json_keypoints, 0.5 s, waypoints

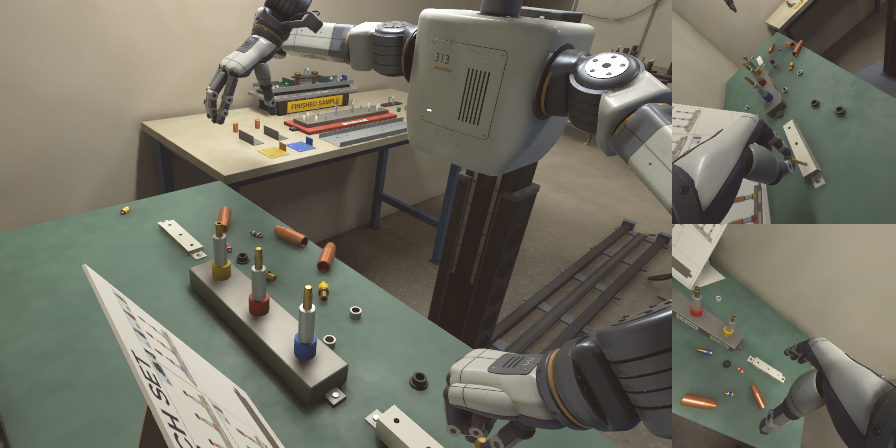R 430 -260 262, 0 0 -100, 100 0 0, 96, tips 15 -12 123, 21 106 124, 4 106 125, -13 107 122, -28 104 102. L 551 379 105, 0 1 -100, -1 100 1, 0, tips 15 -35 125, 16 -55 126, 6 -44 64, -10 -41 57, -22 -41 52. Base. Camera 879 488 502, -60 -64 -48, -75 66 7
{"right": {"points": [430.2, -260.1, 382.0, 372.2, -260.3, 262.0, 488.2, -260.0, 262.0], "thumb": [15.0, -12.1, 123.0], "index": [21.1, 105.7, 124.2], "middle": [4.0, 106.4, 125.3], "ring": [-12.5, 106.8, 121.6], "little": [-28.2, 104.4, 102.2]}, "left": {"points": [550.8, 378.6, 225.0, 550.8, 389.2, 105.0, 551.0, 369.2, 104.9], "thumb": [15.0, -35.1, 124.6], "index": [16.0, -55.2, 126.0], "middle": [6.2, -43.8, 63.8], "ring": [-9.6, -40.7, 56.9], "little": [-21.7, -41.1, 51.6]}, "base": [0.0, 0.0, 0.000]}

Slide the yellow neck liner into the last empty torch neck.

{"right": {"points": [430.5, -260.2, 381.9, 372.5, -260.3, 261.9, 488.5, -260.1, 261.9], "thumb": [14.9, -12.0, 123.1], "index": [21.1, 105.6, 124.2], "middle": [3.9, 106.3, 125.3], "ring": [-12.6, 106.7, 121.6], "little": [-28.1, 104.3, 102.2]}, "left": {"points": [551.4, 362.0, 326.6, 552.1, 372.0, 206.6, 552.1, 351.9, 206.6], "thumb": [16.7, -47.7, 119.8], "index": [18.3, -42.2, 121.8], "middle": [6.2, -44.2, 63.1], "ring": [-10.4, -42.5, 55.8], "little": [-21.3, -40.9, 51.9]}, "base": [0.3, 0.0, 0.000]}
